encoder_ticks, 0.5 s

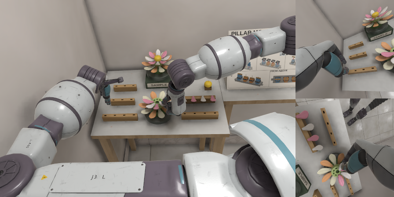R joints 97 9 -97 101 71 -72 -106, 601 233 117, 66 37 -66, -66 -13 -74, 0, tips 22 47 153, 25 67 155, 9 55 79. L joints 108 78 -104 106 -115 47 -141, 683 480 170, 0 0 -100, -100 0 0, 5, tips 21 -40 153, 24 -76 155, 8 -55 93. Torso joints 525. Base. Camera -100 410 928, 68 -10 -72, -25 -96 -11
3149,2151,950,3194,2854,1227,844,0,22,47,153,25,67,155,9,55,79,3281,2939,862,3255,736,2582,441,5,21,-40,153,24,-76,155,8,-55,93,525,0,0,2048

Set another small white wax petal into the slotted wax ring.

3147,2146,954,3177,2879,1220,827,0,23,57,149,27,57,151,9,55,79,3281,2940,862,3255,736,2582,440,5,21,-40,153,24,-75,155,8,-54,93,525,0,0,2048
